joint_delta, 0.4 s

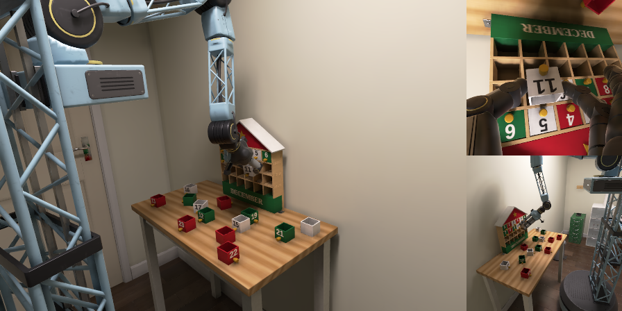R joints 5 70 -8 123 -21 -61 -71, 677 -70 206, 72 11 -69, 2 98 18, 46, tips 0 -36 176, 30 95 176, 0 33 178, -30 95 176. Torso joints 860. Camera -294 -697 562, 78 57 -25, 57 -82 -7

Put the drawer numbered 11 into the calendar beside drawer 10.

R495491501489511541512486t500513497i500500500m500481495r500501500
